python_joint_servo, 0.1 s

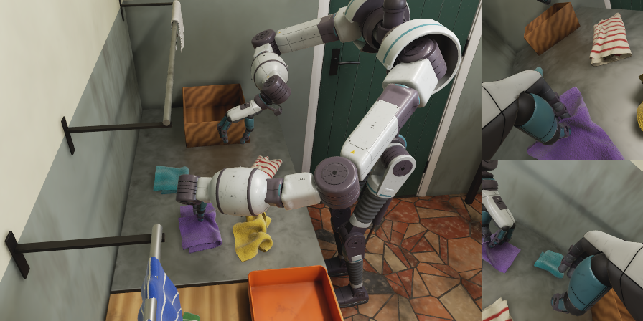R joints 70 33 -87 125 16 -92 88, 570 18 1008, 22 0 -98, 98 0 22, 44, tips 21 26 153, 30 90 155, 6 90 155. L joints 62 42 -67 67 105 -67 -78, 715 254 851, -1 -2 -100, -2 100 -2, 3, tips 21 -43 154, 30 -67 156, 6 -65 156. Torso joints 566. Base. Camera 666 1351 1913, -7 -79 -60, -100 10 -1
right.servo_j([1.230, 0.584, -1.514, 2.185, 0.272, -1.612, 1.535])
right.gripper.move(0.044)
right.move_thumb(0.021, 0.026, 0.153)
right.move_index(0.030, 0.090, 0.155)
right.move_middle(0.006, 0.090, 0.155)
left.servo_j([1.088, 0.726, -1.170, 1.162, 1.833, -1.171, -1.366])
left.gripper.move(0.003)
left.move_thumb(0.021, -0.043, 0.154)
left.move_index(0.030, -0.067, 0.156)
left.move_middle(0.006, -0.065, 0.156)
torso.move(0.566)
base.move(0.000, 0.000, 0.000)

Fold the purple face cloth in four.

right.move_thumb(0.022, 0.025, 0.153)
left.servo_j([1.102, 0.735, -1.170, 1.187, 1.822, -1.180, -1.338])
left.gripper.move(0.000)
left.move_thumb(0.024, -0.071, 0.144)
left.move_index(0.029, -0.049, 0.148)
left.move_middle(0.007, -0.054, 0.151)
